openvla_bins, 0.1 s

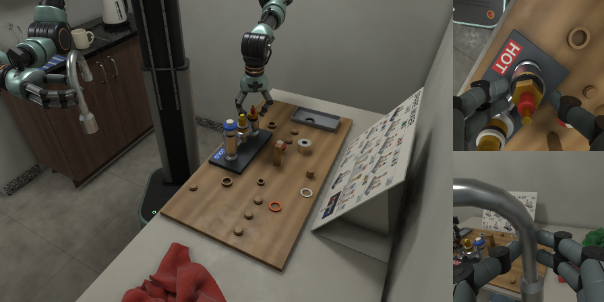R -342 -130 723, 97 23 -5, -19 63 -76, 13, tips 0 -15 144, 12 15 145, -12 14 145. L 91 -129 1092, 3 77 64, 100 -5 1, 41, tips 0 29 145, 12 -29 146, -12 -29 146. Base. Camera 717, -3 -77 -64

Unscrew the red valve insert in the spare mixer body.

128 128 128 128 128 128 0 128 128 128 128 128 128 128 128 128 128 127 128 129 162 156 83 128 128 128 128 128 128 128 128 128 128 128 128
